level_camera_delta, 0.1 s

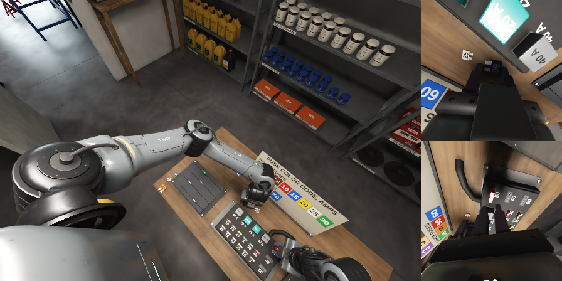R 260 786 -46, -14 98 15, -39 8 -92, 18. L 180 879 147, 0 100 0, -96 0 29, 43. Base. Camera 893, 0 88 48, 100 0 0

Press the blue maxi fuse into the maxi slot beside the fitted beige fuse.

R488489506522462505503 L500500501500500500500 B500500500
